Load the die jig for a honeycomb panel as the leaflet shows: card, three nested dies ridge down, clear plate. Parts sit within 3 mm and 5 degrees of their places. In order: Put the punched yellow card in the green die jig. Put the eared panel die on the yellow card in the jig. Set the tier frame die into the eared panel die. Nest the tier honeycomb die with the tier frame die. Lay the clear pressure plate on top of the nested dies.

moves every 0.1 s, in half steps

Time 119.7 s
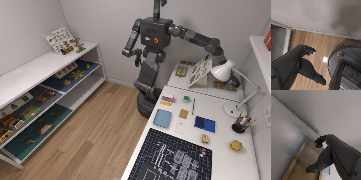C542 R727729508501600500594499465092t515493624i523600625m507601625r490540566l478539559e651623520 L498753665516585449539447424096t515512623i521394624m504394625r487393622l472396602e463669608

hold
R499498502
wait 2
R501500502
hold
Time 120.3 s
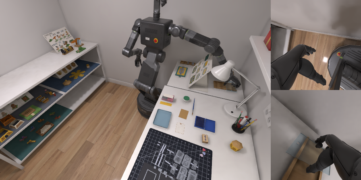C542 R727729508501600500594499465092t515493624i523600625m507601625r490540566l478539559e651623520 L498753665516585449539447424096t515512623i521394624m504394625r487393622l472396602e463669608

hold
hold
R499496502
R499494502
hold
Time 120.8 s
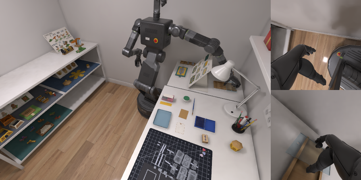C542 R727729508501600500594499465092t515493624i523600625m507601625r490540566l478539559e651623520 L498753665516585449539447424096t515512623i521394624m504394625r487393622l472396602e463669608

hold
hold
Rt500507500i500495500m500494500
hold
Rm500494500
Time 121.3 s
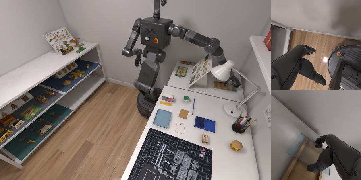C542 R727729508501600500594499465082t516498624i523596625m506596625r490540566l478539559e651623520 L498753665516585449539447424096t515512623i521394624m504394625r487393622l472396602e463669608

Ri500501500m500499500
Rt500505501i500499500m500498500r500500498l501500499
Rr500500497l501500498
R499494502t500506501i500497500m500496500r500500497l501500497
R499488502r500500497
R499480502l500501498
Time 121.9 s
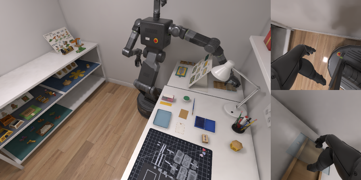C542 R727728508501600500594499465081t516500624i523595625m506595625r490540563l479539557e651622520 L498753665516585449539447424096t515512623i521394624m504394625r487393622l472396602e463669608

R499472502r500501498
R499470502
R499470504
R499478504500498500500
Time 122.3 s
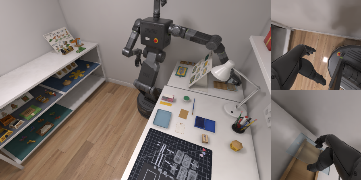C542 R727723508501600500594499465081t516500624i523595625m506595625r490541561l479540555e653616520 L498753665516585449539447424096t515512623i521394624m504394625r487393622l472396602e463669608

hold
hold
hold
R503484512498502501500
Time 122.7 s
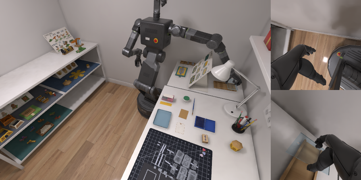C542 R727722508501600500594499466081t516500624i523595625m506595625r490541561l479540555e653614520 L498753665516585449539447424096t515512623i521394624m504394625r487393622l472396602e463669608

R511474524
R523472546496502501500
R528480567496502501500
R533486584497504503500
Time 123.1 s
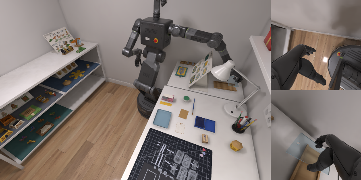C542 R732717516501600498593499464081t516500624i523595625m506595625r490541561l479540555e654613521 L498753665516585449539447424096t515512623i521394624m504394625r487393622l472396602e463669608

R535490592495504505500
R534488596495504505500
R532484597495506503500
R524478597495506503500
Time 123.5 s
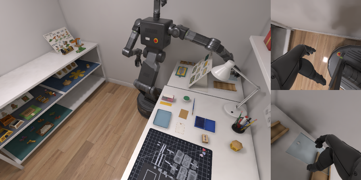C542 R739715535497600494592501461081t516500624i523595625m507595625r490541561l479540555e654625525 L498753665516585449539447424096t515512623i521394624m504394625r487393622l472396602e463669608

R516472599495506503500
R506462592495506505500
R494450586495506505500
R480438572495504505500
